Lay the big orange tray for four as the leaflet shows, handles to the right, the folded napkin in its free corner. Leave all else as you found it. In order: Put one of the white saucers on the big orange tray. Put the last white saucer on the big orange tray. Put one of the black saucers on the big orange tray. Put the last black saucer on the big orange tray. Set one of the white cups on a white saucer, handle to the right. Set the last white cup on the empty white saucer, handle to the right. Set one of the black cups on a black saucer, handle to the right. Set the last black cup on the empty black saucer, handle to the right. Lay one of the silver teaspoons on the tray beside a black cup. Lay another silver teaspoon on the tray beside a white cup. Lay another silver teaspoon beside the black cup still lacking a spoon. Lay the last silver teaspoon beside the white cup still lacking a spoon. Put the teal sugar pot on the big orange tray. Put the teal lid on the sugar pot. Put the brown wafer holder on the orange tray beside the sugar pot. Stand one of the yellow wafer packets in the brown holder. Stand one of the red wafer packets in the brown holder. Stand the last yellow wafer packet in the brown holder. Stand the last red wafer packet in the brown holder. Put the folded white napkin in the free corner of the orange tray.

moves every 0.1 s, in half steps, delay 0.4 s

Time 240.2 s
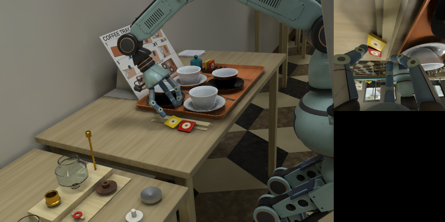C525 R493622522551584480572472564040t500439647i511506646m490506647e534525528

R496524487496500496500
R496532491
R498532496
R500528500
R500522500
R500512500
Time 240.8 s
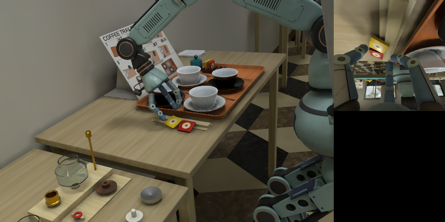C525 R492625520552583478571472564040t500439647i511506646m490506647e533527528

hold
hold
hold
hold
R500502500
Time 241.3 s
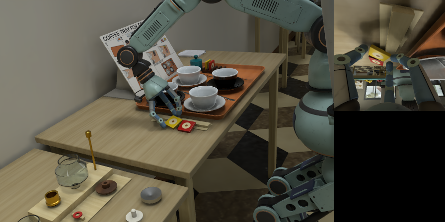C525 R492631519552582478571472564040t500439647i511506646m490506647e531531528

R501504502
R501504502
R500504500
R500506500
R500500500t500499500
Rt500498500
Rt500498500
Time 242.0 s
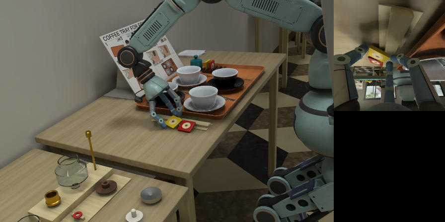C525 R492632520552582478571472564040t500439647i511506646m490506647e531532528

Rt500499500
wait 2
Rt500507500i498499500m501499499
hold
Rm501499500
Rt500504500
Rt500504500i498498500
Rt500504500
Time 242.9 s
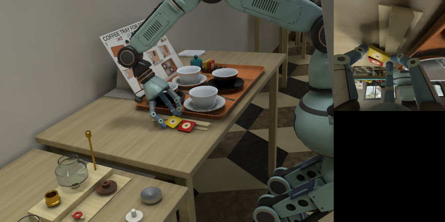C525 R492632520552582478571472564040t500440647i510506647m490506647e531531528

Ri499497499
Ri499496498
hold
hold
R500492500
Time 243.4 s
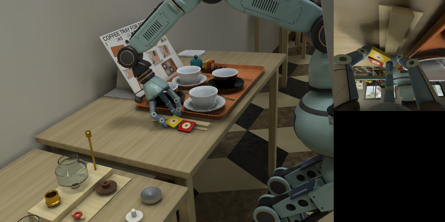C525 R492632520552582478571472564035t500445647i509506647m491505647e531532528

R500486500
R500480500
R502476499
R500478500
R500484500
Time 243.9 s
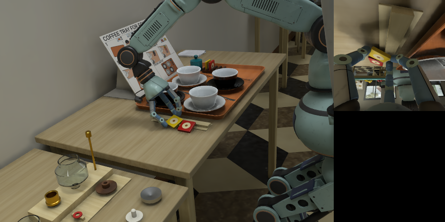C525 R492631520552582478571472564034t500445647i509506647m491505647e531531528

R500492500
hold
hold
hold
hold
